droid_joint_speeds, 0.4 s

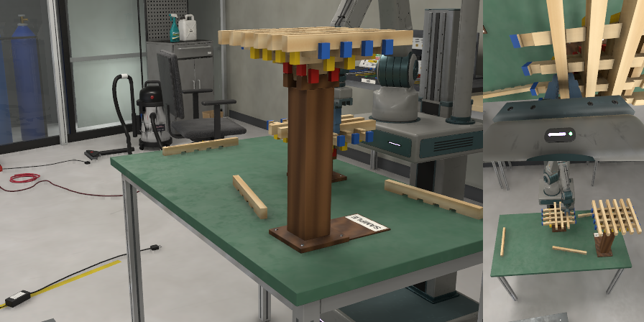R joints -36 16 -16 130 9 35 11, 400 132 944, -1 1 -100, 3 -100 -1, 17. Torso joints 529. Base. Camera 1369 1476 1293, -44 -86 -26, -89 45 -1

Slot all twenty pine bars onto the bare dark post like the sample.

[0.00, 0.00, 0.00, 0.00, 0.00, 0.00, 0.00, 0.58, 0.000, 0.000, 0.000, 0.000]
